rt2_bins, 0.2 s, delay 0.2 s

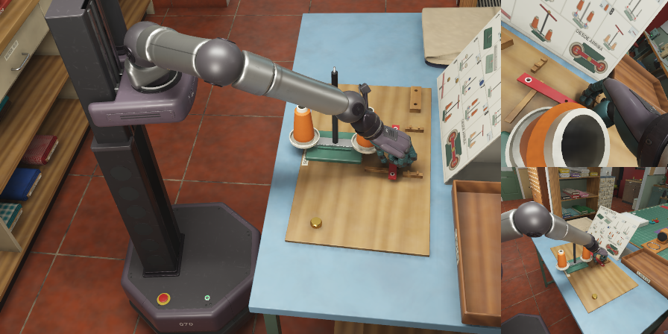R 677 -169 30, 2 8 -100, 98 -18 0, 32, tips 15 23 124, 23 71 126, 6 70 125, -10 40 66, -22 39 60. Base. Camera 465 -1248 1186, -10 68 -73, 99 3 -11

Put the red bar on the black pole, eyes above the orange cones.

0 128 128 128 128 128 128 191 128 131 129 128 123 129 128 125 129 128 128 128 128 128 128 128 128 128
